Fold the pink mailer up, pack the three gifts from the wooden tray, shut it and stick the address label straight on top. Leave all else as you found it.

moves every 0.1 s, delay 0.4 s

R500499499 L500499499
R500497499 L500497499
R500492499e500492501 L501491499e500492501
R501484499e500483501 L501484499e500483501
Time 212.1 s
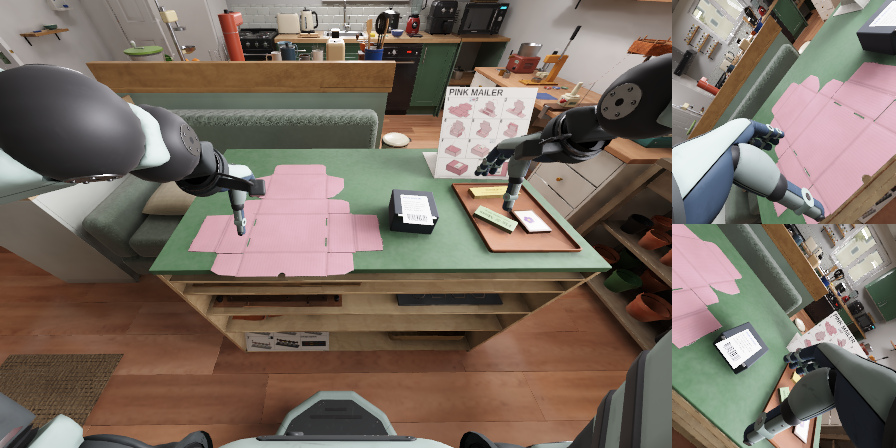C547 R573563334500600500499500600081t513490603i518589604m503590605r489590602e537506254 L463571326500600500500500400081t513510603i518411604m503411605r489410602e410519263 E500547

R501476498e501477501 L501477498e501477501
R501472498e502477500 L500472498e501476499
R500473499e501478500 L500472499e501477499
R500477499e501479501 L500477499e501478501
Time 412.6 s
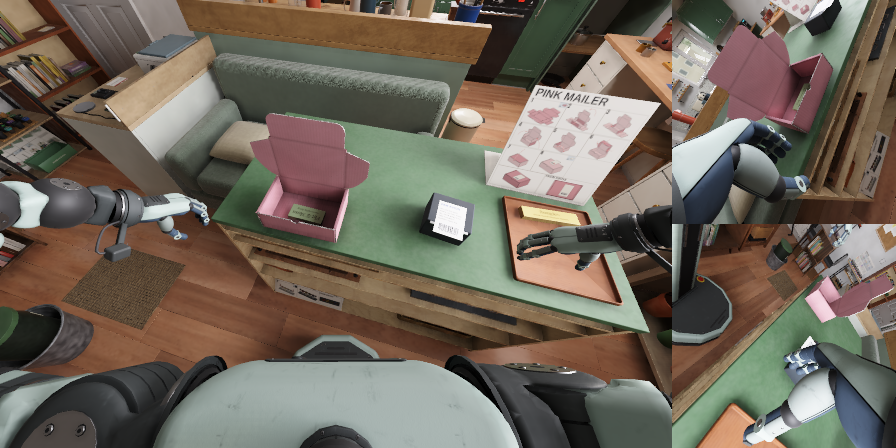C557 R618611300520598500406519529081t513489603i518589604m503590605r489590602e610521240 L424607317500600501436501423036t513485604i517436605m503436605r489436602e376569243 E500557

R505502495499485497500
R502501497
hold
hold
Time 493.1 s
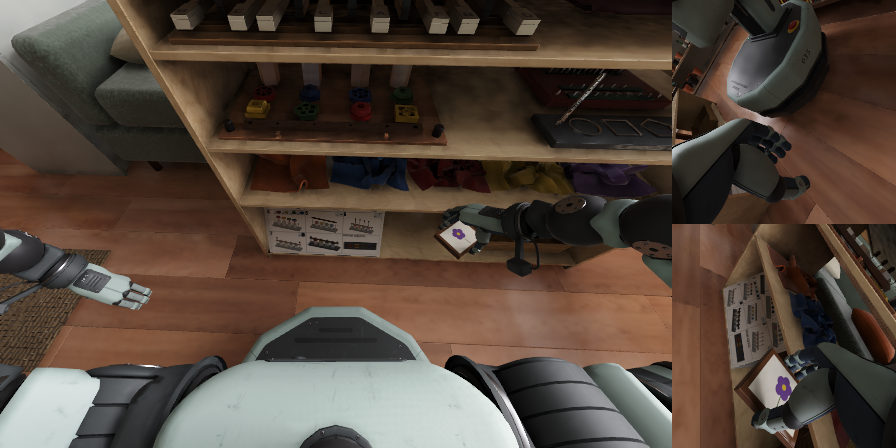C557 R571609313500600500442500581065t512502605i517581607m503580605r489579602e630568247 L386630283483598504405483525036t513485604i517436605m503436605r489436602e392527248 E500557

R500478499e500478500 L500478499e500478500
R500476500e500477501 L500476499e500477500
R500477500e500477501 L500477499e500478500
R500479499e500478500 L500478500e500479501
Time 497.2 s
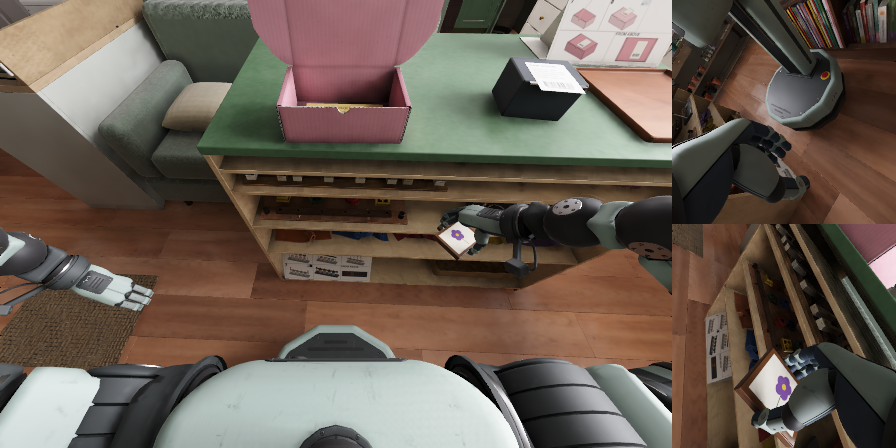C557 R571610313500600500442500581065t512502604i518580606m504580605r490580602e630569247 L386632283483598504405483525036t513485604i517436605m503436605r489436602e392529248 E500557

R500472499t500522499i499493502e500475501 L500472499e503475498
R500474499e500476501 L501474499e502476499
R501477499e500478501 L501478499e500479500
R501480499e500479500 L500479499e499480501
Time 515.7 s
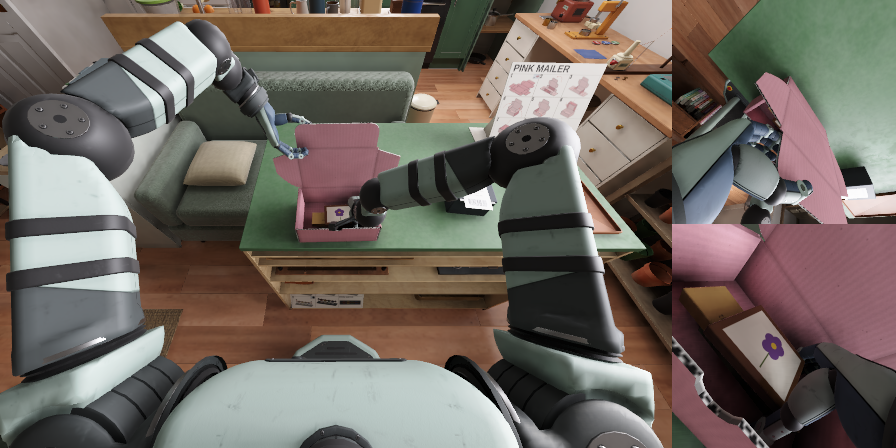C557 R516645350499600503490497599081t513492603i517584605m503588606r489590602e565549310 L485585368593533517523413543047t513491604i517431605m503430605r489430602e433539303 E500557

hold
Rm502509500
Rm502509499
hold
Rm501510499 L501501501502500500500
Ri500491502m501509499 L501502499508500500500
L500503497515500501500
Rt500502501m500501500 L499502496519500501500
Rm500498500 L500501496519500501500
Ri501491502m499495501 L501502497519500501500i501500501
Rm499494501 L501502497519500501500
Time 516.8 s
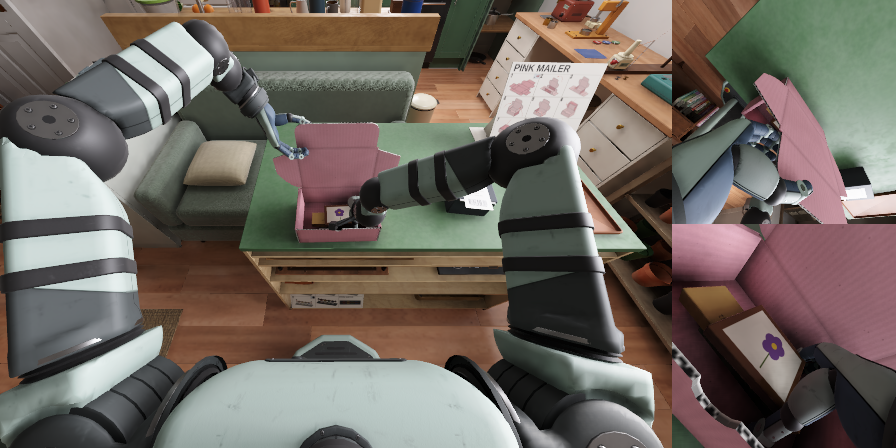C557 R516645350499600502490498599081t513492602i517583605m504597605r489590602e565549310 L485586368593533519523411539047t513491604i517431605m503430605r489430602e429539302 E500557

Rt501504501m499493501 L501503497519500500500t497499501
Rm499492501 L501504497519500500500t496499500i502500500
Rm499491501 L501505496520500501500t495499500
Rm499491501 L501507495520500501500t495500500i503499500
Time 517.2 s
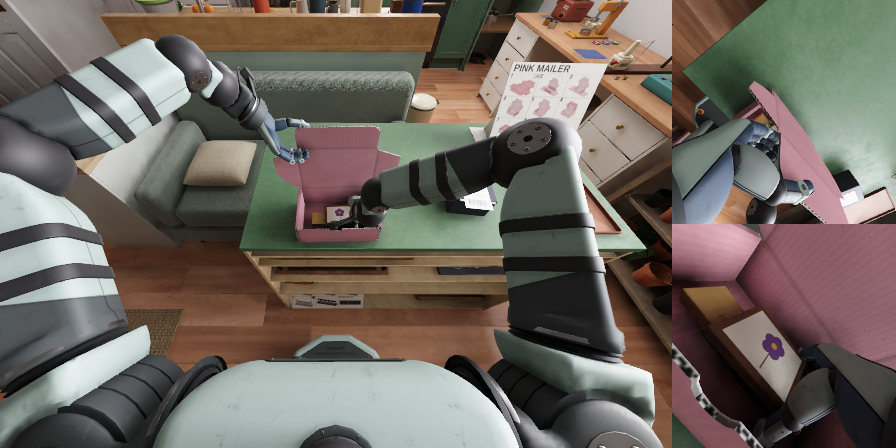C557 R516645350499600502490498599081t513490602i517584605m504597604r489590602e566549310 L485586366592528527525404514048t515491604i516430605m503430605r489430602e415542297 E500557

Ri501491502m500491501 L501508494520500501500t497495500i502502500m500502500r500503500
Rm500491502 L501510494519500501500t498489499i501504499m500503499r500506500
Rt500503501m500491502 L502513494519500501500t498486499i501505500m500504500r500505500
Rm500491502 L502518493518500501500t498489499i501503500e485523494
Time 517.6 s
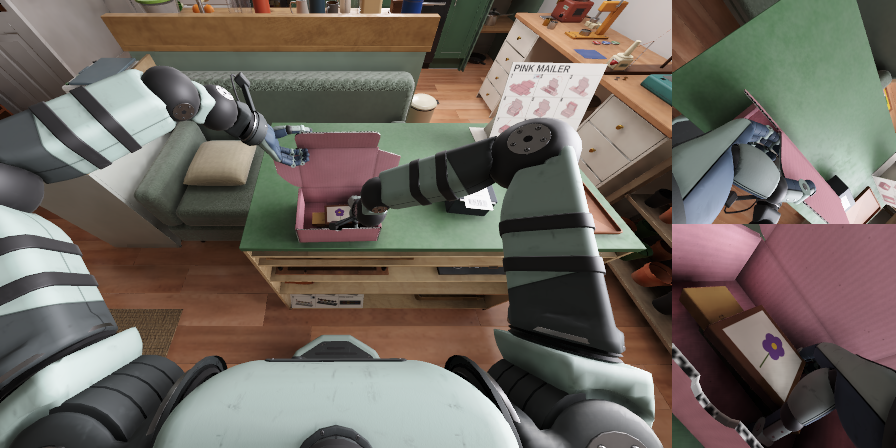C557 R516645350499600502490498599081t513491603i517584605m503594604r489590602e566549310 L485587364592520533525404487049t515492605i516431605m503430605r489430602e406545292 E500557

L501526493514500501500t498493499i501500500m500499500r500498500e488523496
Rt499504501m500490502 L500530496508500500500t498499500i500496500r500495500e493520499
L500532500499500500500t497498500i500500501m500503500r500501500e498516503
L500531502493500500500i500501500r500508500e502512506
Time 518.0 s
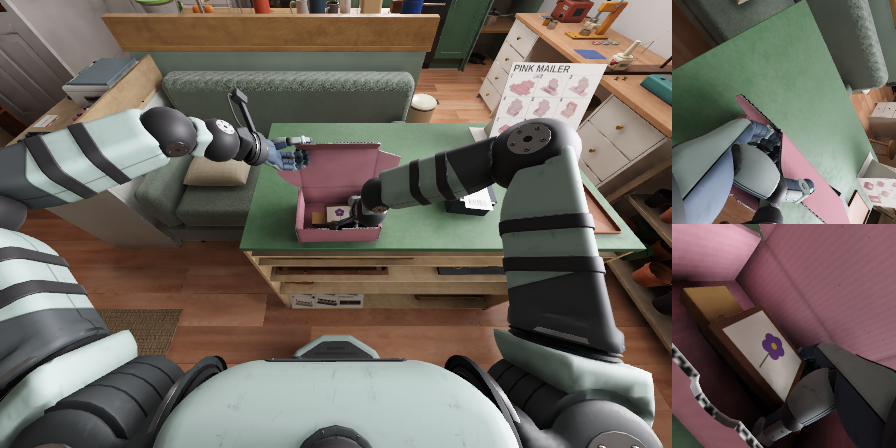C557 R516645350499600502490498599081t513491603i518584605m503592604r489590602e566549310 L485589361592511537526412461042t515489604i517435605m503433605r489435602e399550288 E500557

Rm500489503 L501520502t496499500i500496500m500498500r500498500e502505504
Lt496498500i500494500m500495500
L502505501t496498500
Lt495495500
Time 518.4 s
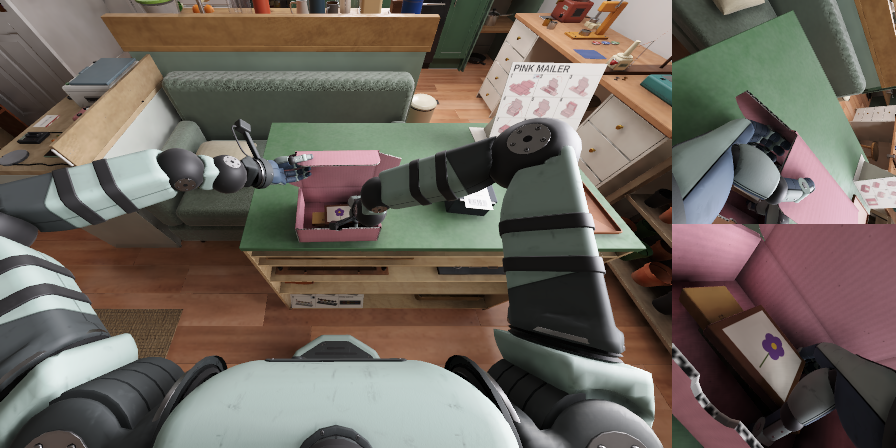C557 R516645350499600502490498599081t513490603i518583605m503591604r489590602e566549310 L485598359592506539526417451045t516492604i517435605m503433605r489432602e396558287 E500557

Rm500489503
Lt495493500
Ri500491502m501488502 Lt496492500
Lt496491500
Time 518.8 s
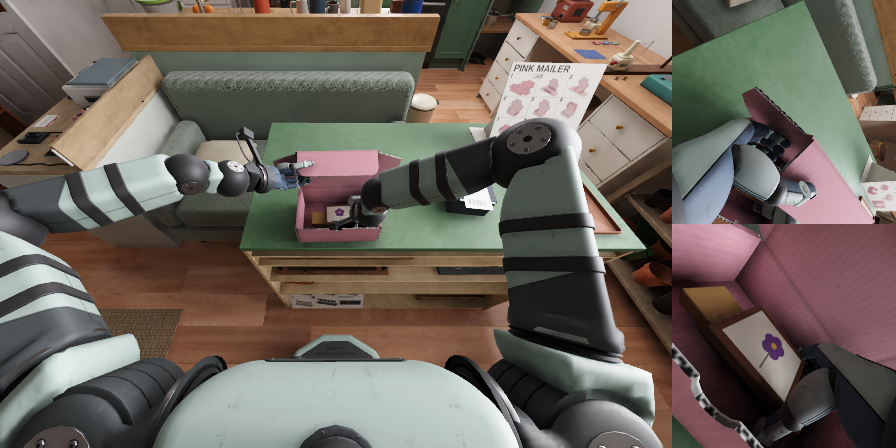C557 R516645350499600502490497599081t513490603i518583605m503591605r489590602e566549310 L485603359592507539526415455051t515495605i517431605m503431605r489431602e396559288 E500557

Lt496490499
Ri499491502m501488502
Lt496490499i501499500
hold
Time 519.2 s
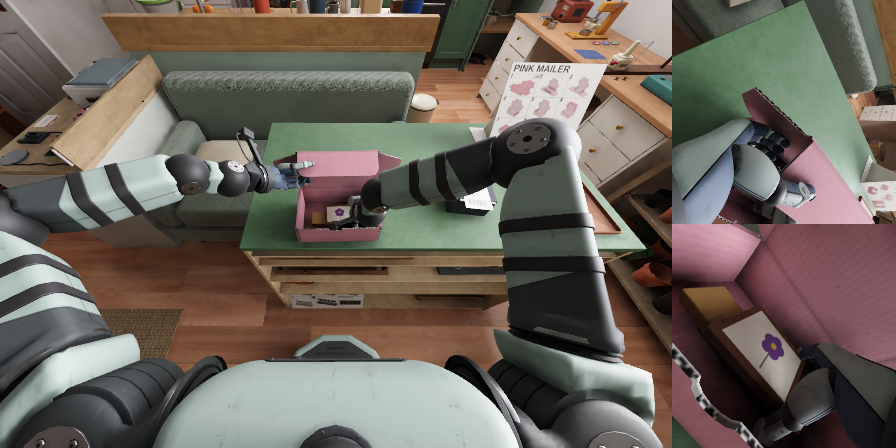C557 R516645350499600503490497599081t513490603i518583605m503591605r489590602e566549310 L485603359592507539526415455052t513495605i517431605m503431605r489430602e396559288 E500557

Lt496491499
Ri499490502m501487502
hold
Lt496491500
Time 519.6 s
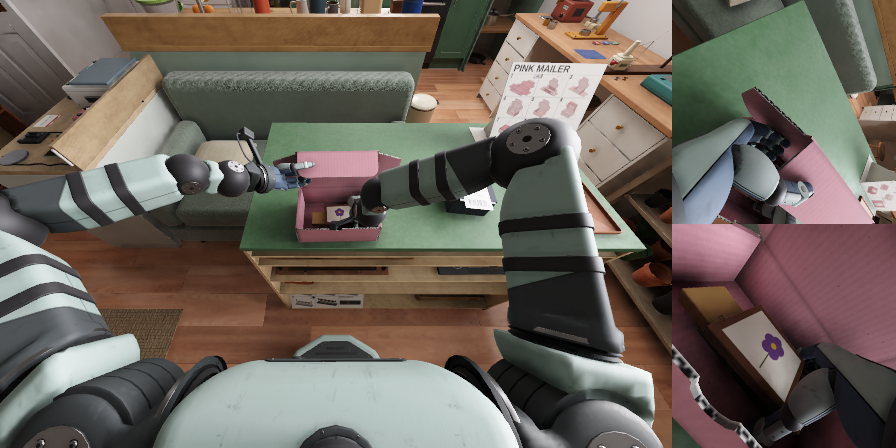C557 R516645350499600503490497599081t513490603i518584605m503590605r489590602e566549310 L485603359592507538526415455049t513492604i517431605m503431605r489430602e396559288 E500557

Ri500491502
hold
hold
hold
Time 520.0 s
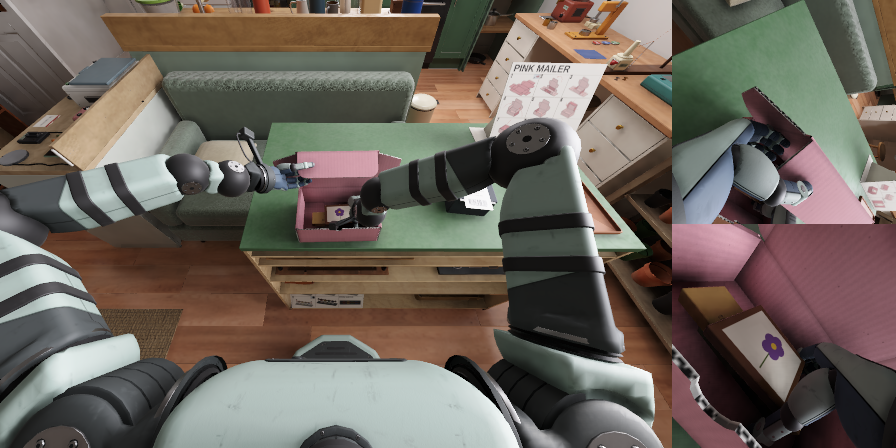C557 R516645350499600503490497599081t513490603i517584605m503590605r489590602e566549310 L485603359592507538526415455048t513491604i518431605m503431605r489430602e396559288 E500557

hold
Rm501486502 Lt497493499
Lt497494499
hold
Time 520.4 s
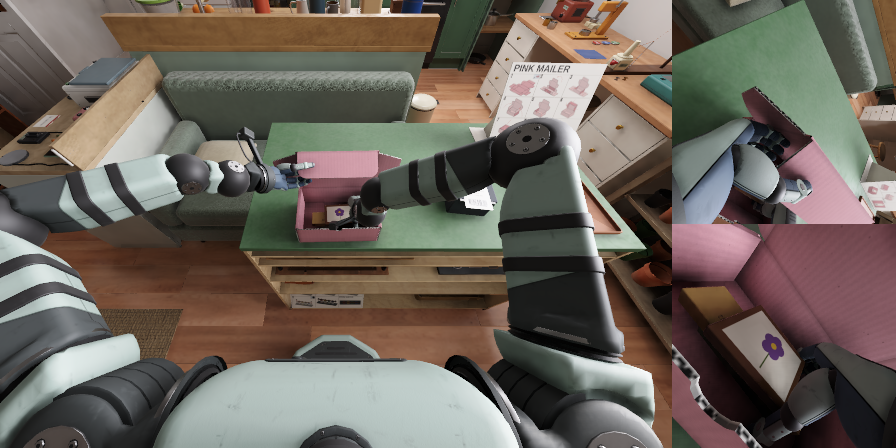C557 R516645350499600503490497599081t513490603i517584605m503590605r489590602e566549310 L486603359592507538526415455047t512490605i518431605m503431605r489430602e396559288 E500557

Li501499499
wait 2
L501487502501500501500t497495499i501498500
L497472501503500501500t497499500i501494501m500496500r500496500
L481473499504500501500t498505500i500490500m500492500r500492500
Rm501486502 L461486496t499511501i500487500m500490500r500490500
L447498495t500516500i500487499m500489500r500489500
L445504495502501501500t501518498i500487498m500489500r500491500
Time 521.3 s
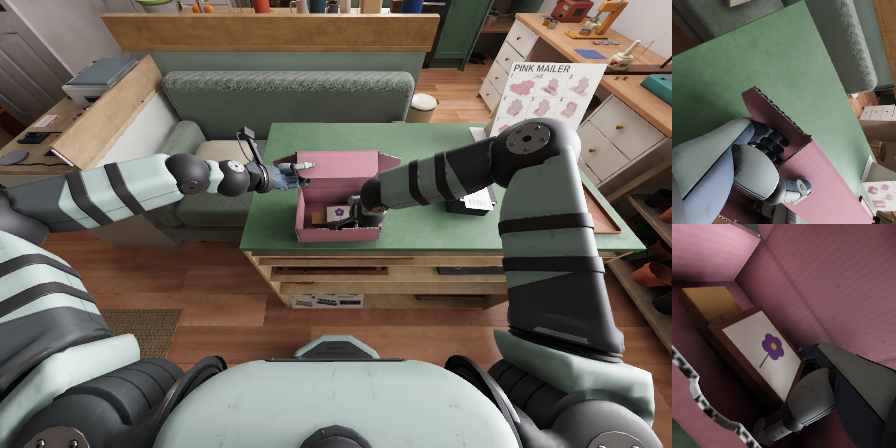C557 R516645350499600503490497599081t513490603i518584605m503590605r489590602e566549310 L486601359592508539526415454046t512489604i518430604m503431605r489430602e396558288 E500557

L451508502508502504500t502513498m500490500r500491500
L461511511514503508500t503507499i499497500m500493500r500494500
L476514520520503512500r500495500
L489514525525503514500t501500500i500502501
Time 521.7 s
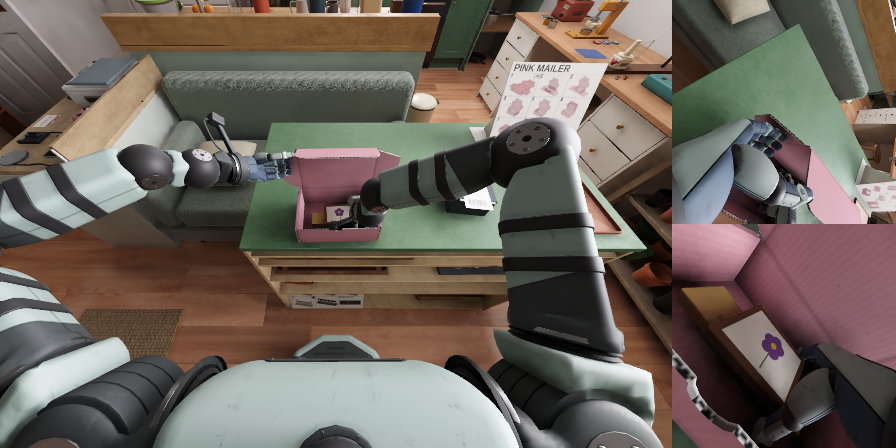C557 R516645350499600503490497599081t513490603i518584605m503590605r489590602e566549310 L471593358592507539527417451067t510498605i518417605m503421605r489420602e388558276 E500557

L496514527527504515500
Ri499491502 L496515527527504516500
Rt500503501 L495515526527503516500
L495514526527503515500e509519519
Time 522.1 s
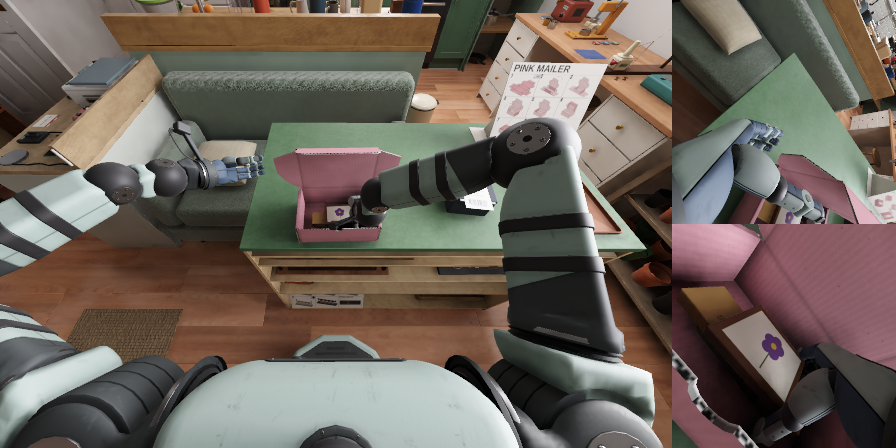C557 R516645350499600503490497599081t513490603i518584605m503590605r489590602e566549310 L455598361592509537533430436081t512511603i518409604m503411605r489411602e383563268 E500557

Ri499490502 L495514527527504515500
L498514526526504515500
Ri500490502 L513511522522503512500
Ri500491502 L526508517515502508500
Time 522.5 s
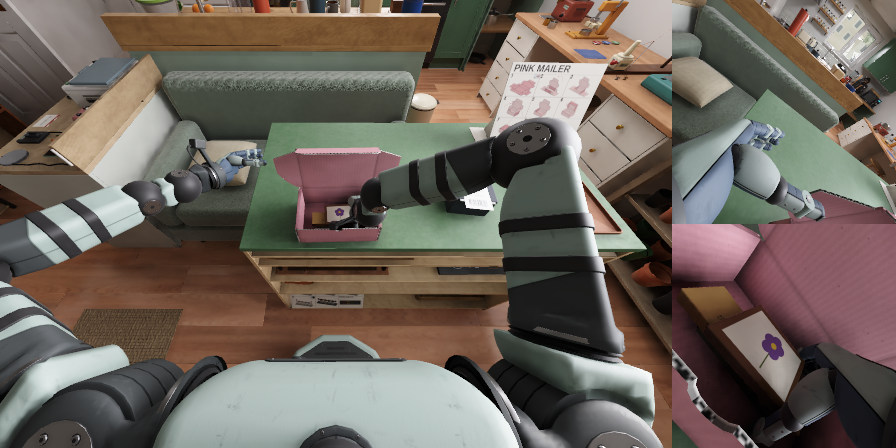C557 R516645350499600503490497599081t513490603i517584605m503590605r489590602e566549310 L452604372592516537540468414081t513510603i518411604m503410605r489410602e386568274 E500557

Rt501504501 L522503510508501504500
L510501503
L501500500
hold
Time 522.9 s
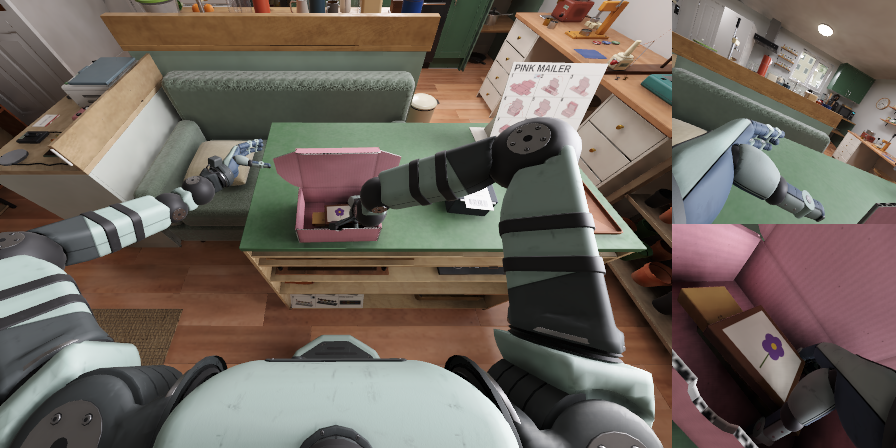C557 R516645350499600503490497599081t513490603i517583605m503590605r489590602e566549310 L452609382590521538537509408081t512510603i518411604m503410605r489410602e392575283 E500557

hold
hold
Rt500504501
L502500500
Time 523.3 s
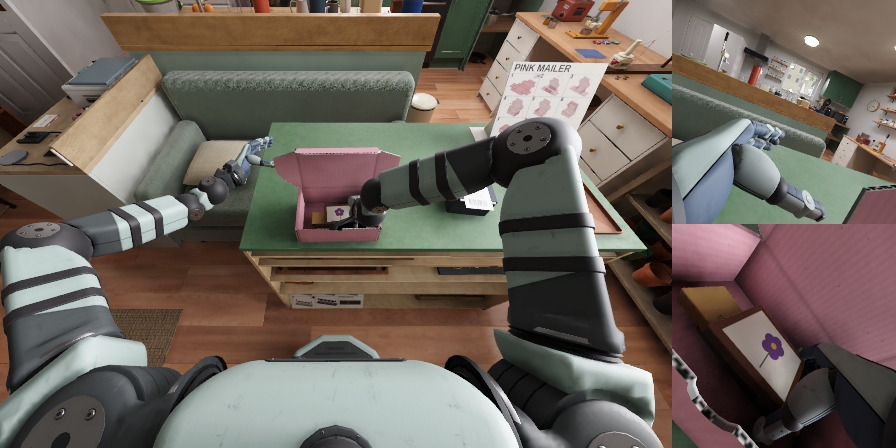C557 R516645350499600503490497599081t513490603i517584605m503590605r489590602e566549309 L458610384590521539536517408081t512510603i518411604m503410605r489410602e395577287 E500557

hold
hold
hold
hold
Rt499504501
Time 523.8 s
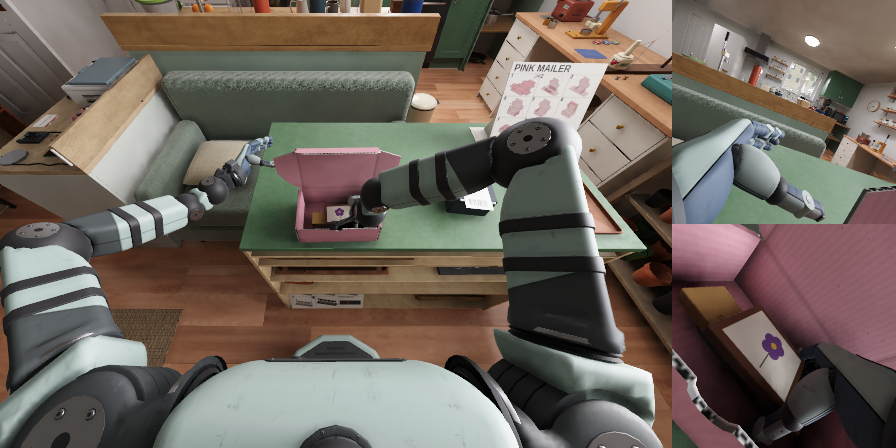C557 R516645350499600503490497599081t513490603i517584605m503590605r489590602e566549310 L458610384590521539536517408081t512510603i518411604m503410605r489410602e395577287 E500557

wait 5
Rm502486503
hold
hold
Rt500504500
Rm501487502
hold
Rt500504501
hold
hold
hold
Rt500504501
hold
hold
hold
hold
L503500491
Rm501488502 L506501482
Rm501488501 L505501477
L503502477
L503505477
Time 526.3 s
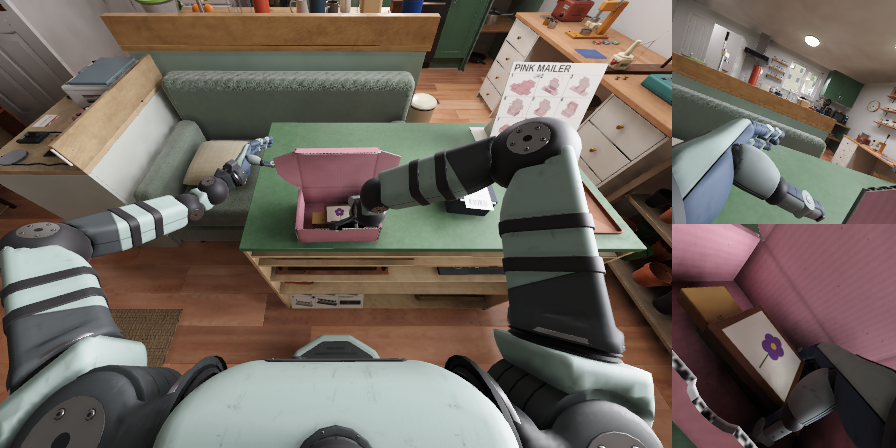C557 R516645350499600503490497599081t513491603i517583605m503589605r489590602e566549310 L458610384590521539536517408081t512510603i518411604m503410605r489410602e395577287 E500557

L504507477
Rm501488502 L506510478t500503499
L507510480
L505508487t499506498
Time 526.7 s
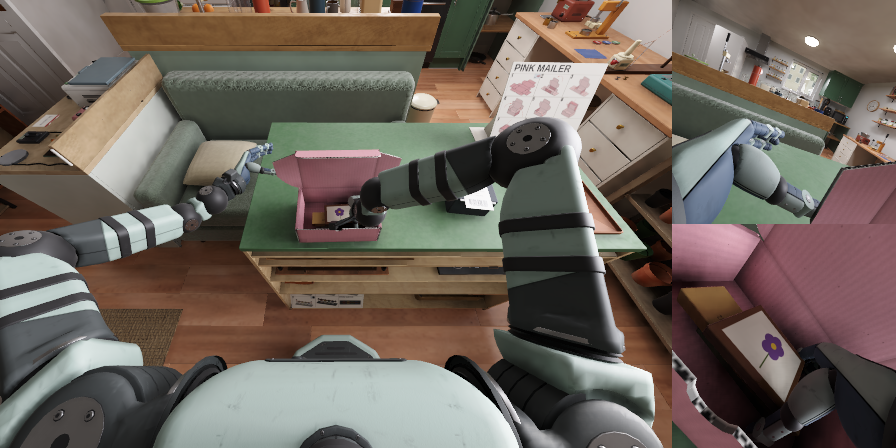C557 R516645350499600503490497599081t513491603i517584605m503589605r489590602e566549309 L459610376590521539536517408081t513509603i518411604m503410605r489410602e391576283 E500557

Lt498507498
Lt498507497
Rm501489502 Lt498507497
hold
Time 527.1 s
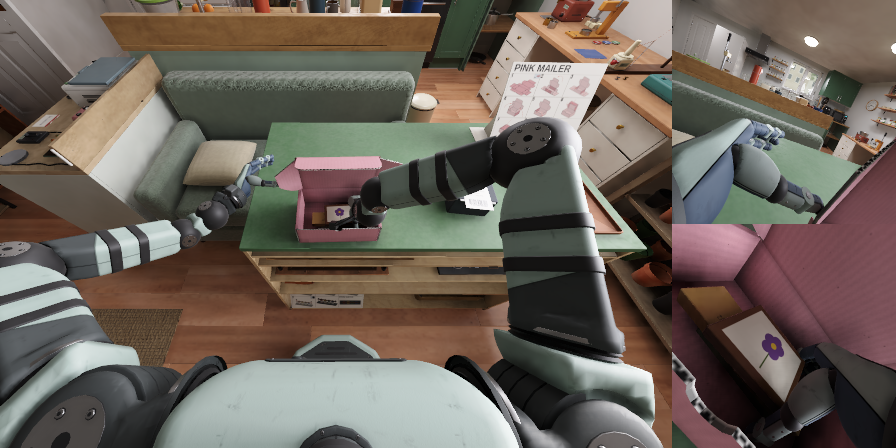C557 R516645350499600503490497599081t513491603i517584605m503589605r489590602e566549309 L461614367589521539537516408081t514506604i518411604m503410605r489410602e389578279 E500557

Lt500501499
Lt501497502
hold
hold
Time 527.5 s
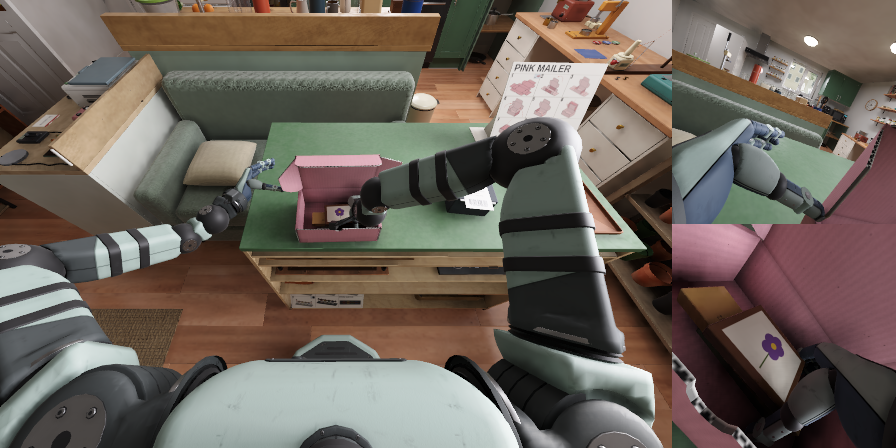C557 R516645350499600503490497599081t513491603i517584605m503589605r489590602e566549310 L461615365590521539536516408081t512512602i518411604m503410605r489410602e389578279 E500557

Rm501489503
hold
hold
hold
hold
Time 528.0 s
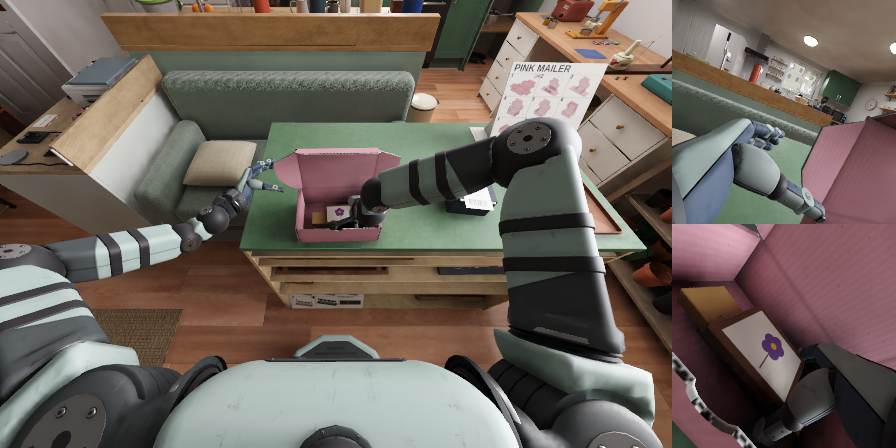C557 R516645350499600503490497599081t513491603i517584605m503590605r489590602e566549310 L461615366590521539536516408081t513511603i518411604m503410605r489410602e389578279 E500557

hold
hold
hold
Rm501489502
hold
hold
Rm501490502
hold
hold
hold
hold
hold
hold
hold
hold
Rt501503501m501490501
hold
hold
L501500500
Rt500504501m501491502
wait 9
Rm501491503
hold
hold
hold
hold
hold
hold
Rt499504501
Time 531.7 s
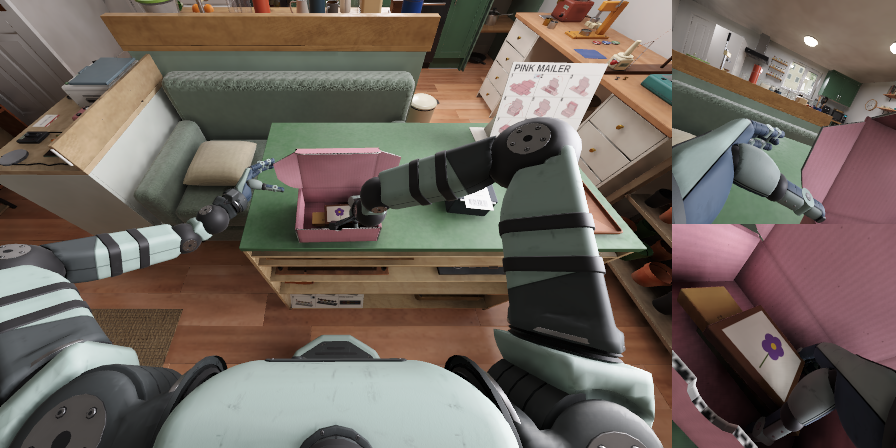C557 R516645350499600503490497599081t513491603i517584605m503590605r489590602e566549310 L461614366590521539536517408081t513511603i518411604m503410605r489410602e389578279 E500557

hold
hold
hold
Rt500504501m501491502
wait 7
Rm501492501
hold
hold
Ri500491502
hold
hold
hold
hold
Rm502492502
hold
hold
hold
Rt500504501i499491502m501491503
hold
hold
Ri499490502
hold
Rm501492502
hold
Ri500491502
hold
L493499503
L480497506
L476494515
Ri499491502 L483492526
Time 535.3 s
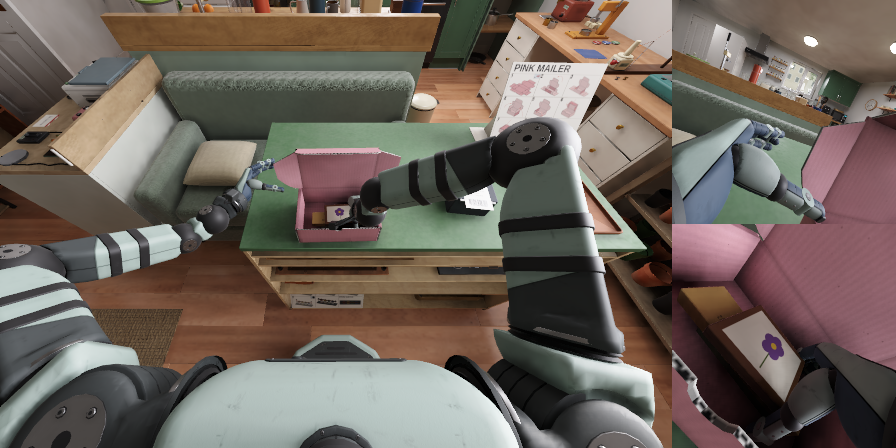C557 R516645350499600503490497599081t513491603i517584605m503590605r489590602e566549310 L461614366590521539536517408081t513511603i518411604m503410605r489410602e389578279 E500557

L496491530
L506493526e511500516
Ri499490502 L515496514e508503511
L521499499
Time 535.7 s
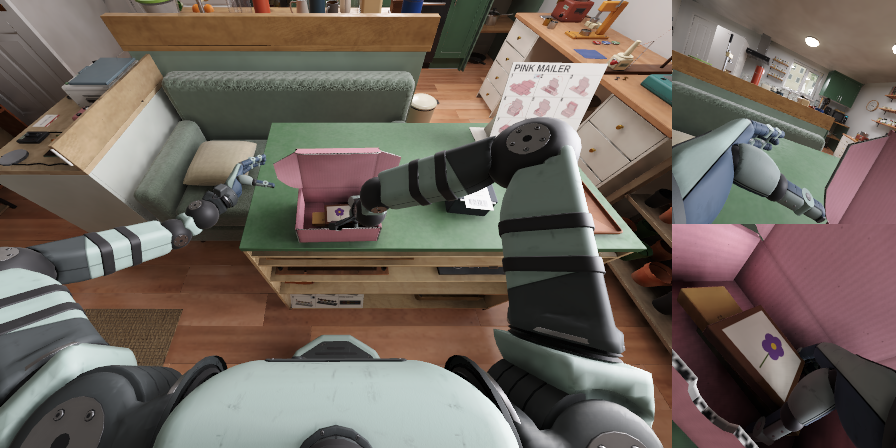C557 R516645350499600503490497599081t513491603i518584605m503590605r489590602e566549310 L454613370590521539536517408081t513511603i518411604m503410605r489410602e387577277 E500557

L520500488
Ri500490502 L515501483
L511502481
Rt501504501 L510503481
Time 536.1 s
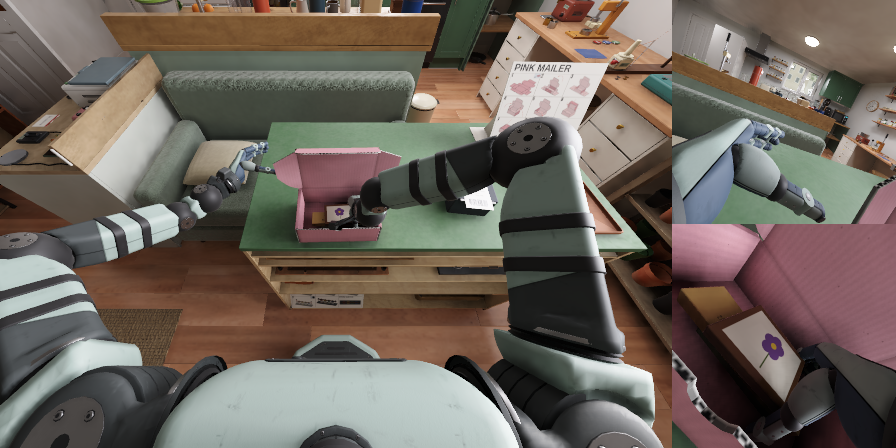C557 R516644350499600503490497599081t513491603i517584605m503589605r489590602e566549309 L456610378590521539536517408081t513511603i518411604m503410605r489410602e391576283 E500557

Ri500490503 L509503486
Rm501493501
Ri500490502
Rt500504501 Lt501503499
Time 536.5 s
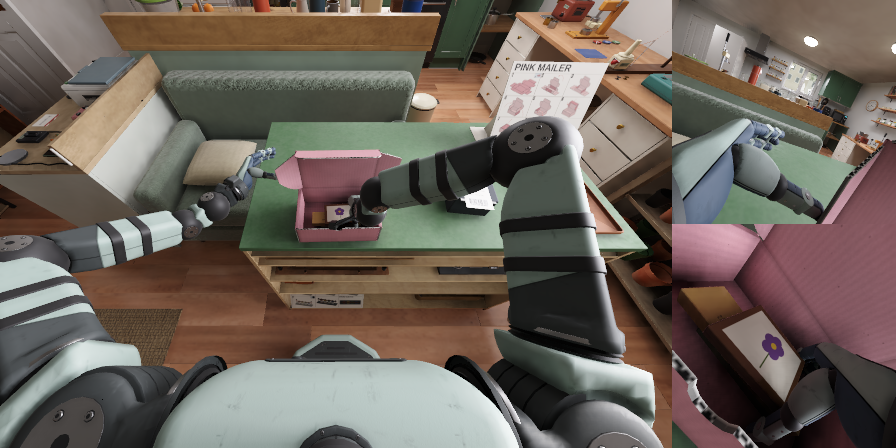C557 R516644350499600503490497599081t513491603i517583605m503590605r489590602e566549309 L462610371590521539536517408081t512510604i518411604m503410605r489410602e390576282 E500557

Lt501504499
Ri499490502m501493502
Ri499490502
Lt500504499
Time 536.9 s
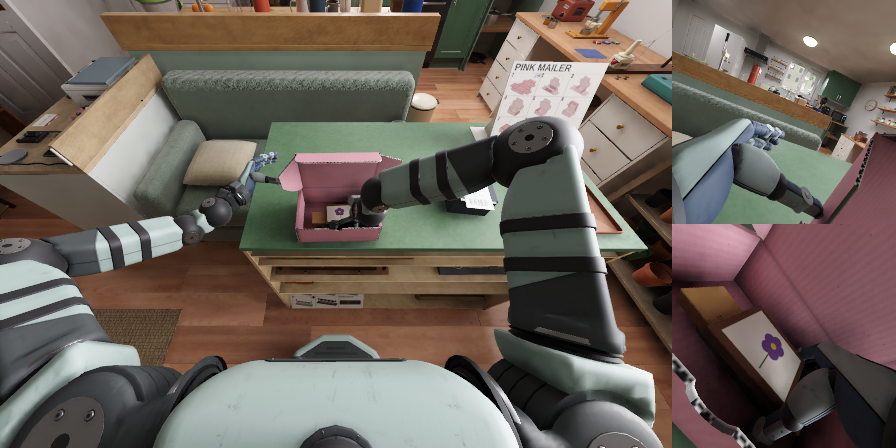C557 R516644350499600503490497599081t513491603i518586605m503589605r489590602e566549309 L464611368590521539536517408081t512508604i518411604m503410605r489410602e390577280 E500557

Lt500505498
hold
Lt501505498
hold
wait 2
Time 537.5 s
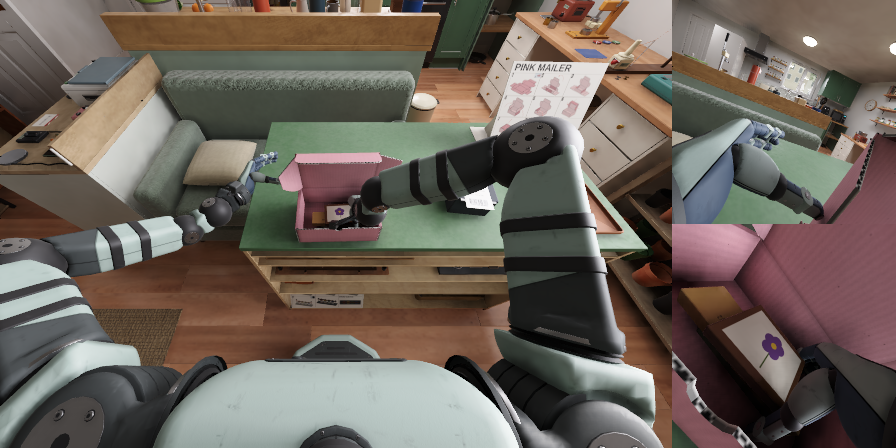C557 R516644350499600502490497599081t513491603i517584605m503590605r489590602e566549309 L464611368590521539536517408081t512509604i518411604m503410605r489410602e390577280 E500557

Ri500490502m501492503
Lt501505499
hold
Ri499490502 Lt502505498
hold
Rt500504501i499490502m501493502
Lt503504499
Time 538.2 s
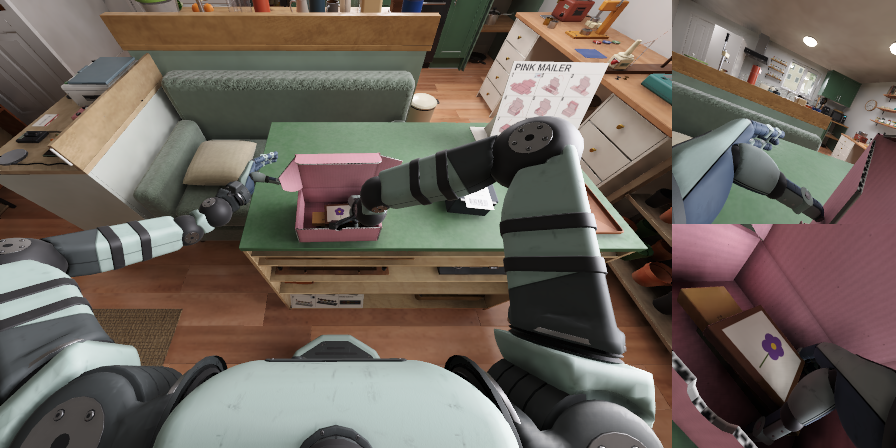C557 R516644350499600503490497599081t513491603i518583605m503590605r489590602e566549309 L464611368590521539536517408081t512511603i518411604m503410605r489410602e390577281 E500557

Lt504503499
hold
Lt502503499
Lt503503499
Ri500490502
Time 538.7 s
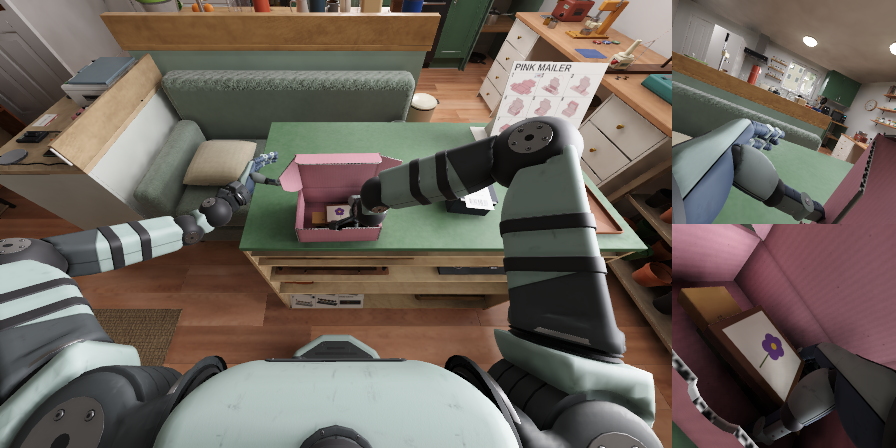C557 R516644350499600503490497599081t513491603i517583605m503590605r489590602e566549309 L464611368590521539536517408081t513512603i518411604m503410605r489410602e390577281 E500557

hold
Rt499504501 Lt502502499
hold
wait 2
Lt501502499
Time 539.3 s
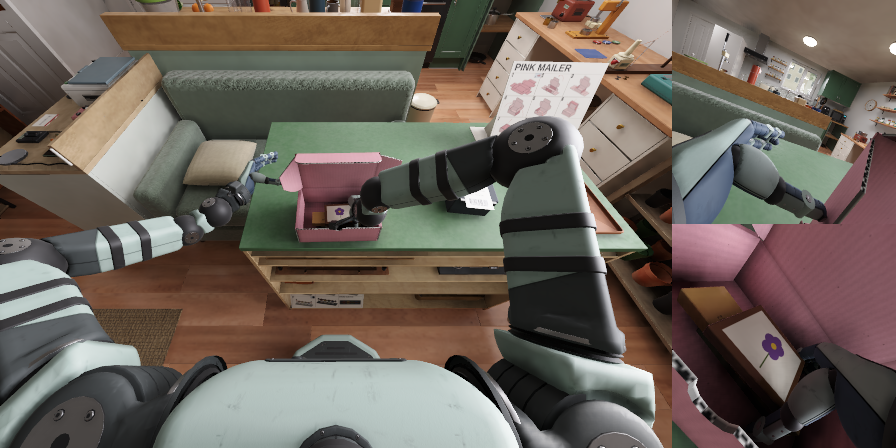C557 R516644350499600503490497599081t513491603i517583605m503590605r489590602e566549309 L464611368590521539536517408081t515512603i518411604m503410605r489410602e390577281 E500557

Lt501501499
hold
Lt500501500
Rt500503500 Lt500501500
Rm501493501 L506500498t501501500
L515500492
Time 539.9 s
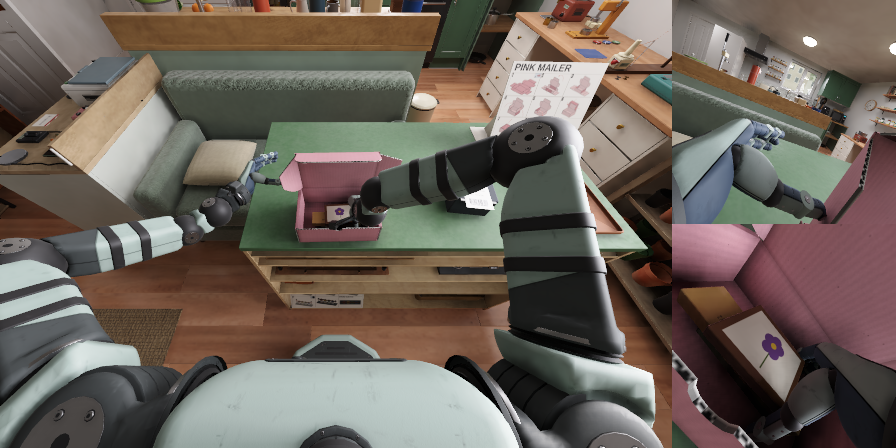C557 R516644350499600503490497599081t513491603i518583605m503590605r489590602e566549309 L464611368590521539536517408081t514511603i518411604m503410605r489410602e390577281 E500557

L524500491
L531498496t502501500
Rm501493502 L533497505t501501500
L533498513
